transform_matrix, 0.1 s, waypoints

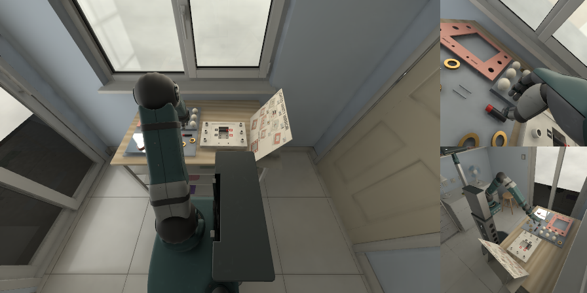R 166 -588 862, 11 -3 -99, 0 -100 3, 28, tips 15 25 124, 21 68 125, 4 68 125. Base. Head -90 52. Camera -60 98 1528, 0 -62 -79, -100 0 0
matrix: 0.994 0.003 0.110 0.166 0.006 -1.000 -0.027 -0.588 0.110 0.027 -0.994 0.862; gripper: 0.028; thumb: 0.015 0.025 0.124; index: 0.021 0.068 0.125; middle: 0.004 0.068 0.125
base: 0.000 0.000 0.000
head: -1.569 0.906

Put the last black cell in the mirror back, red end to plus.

matrix: 0.994 0.005 0.105 0.166 0.009 -0.999 -0.033 -0.588 0.105 0.034 -0.994 0.812
base: 0.001 0.000 0.000
head: -1.567 0.906
